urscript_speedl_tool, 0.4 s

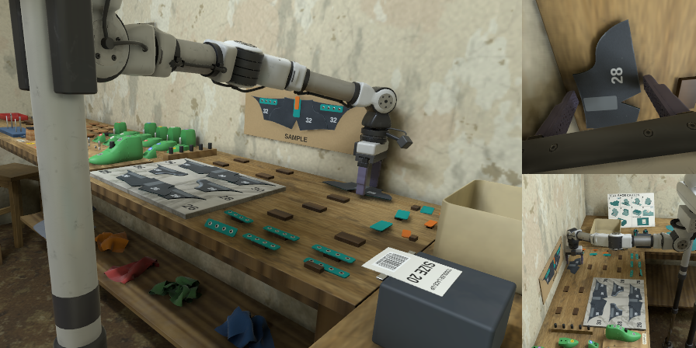R 297 259 961, -1 100 1, -57 0 -82, 90. Base. Camera 280, 1 24 97, 100 -6 0

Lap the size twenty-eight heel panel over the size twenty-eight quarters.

speedl(in_tool([0.000, 0.000, 0.007, 0.00, 0.00, 0.00]), a=5)
rq_move(87)
set_base([0.000, 0.000, 0.000])
